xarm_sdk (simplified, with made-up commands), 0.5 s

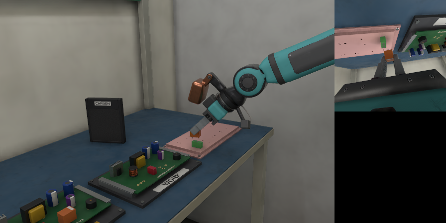R 663 -28 80, 71 -2 -70, 3 100 0, 20. Camera 420 795 391, 36 -89 -28, -93 -37 -4
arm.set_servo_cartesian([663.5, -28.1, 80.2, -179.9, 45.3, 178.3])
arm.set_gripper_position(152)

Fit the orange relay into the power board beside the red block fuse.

arm.set_servo_cartesian([682.6, 37.4, 80.9, -180.1, 45.4, 210.1])
arm.set_gripper_position(106)
